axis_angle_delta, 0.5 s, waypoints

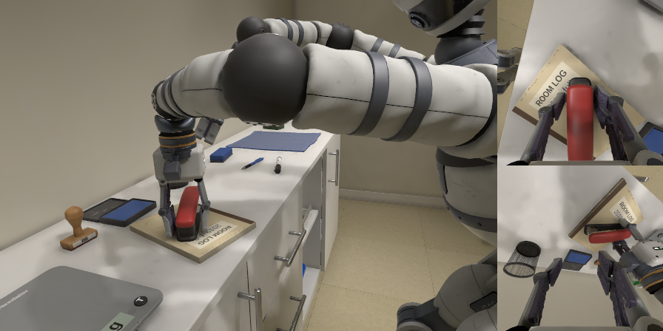R 549 63 177, 39 32 -86, -44 89 13, 61. L 520 214 35, 0 0 -100, 91 41 0, 50. Camera 187 683 314, 38 -88 -29, -92 -38 -5

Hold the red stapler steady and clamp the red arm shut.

right position: 0.0 0.0 0.0; rotation: -0.33 0.94 -0.12 0.3; gripper: 6.8
left position: 0.0 0.0 1.0; gripper: 6.8
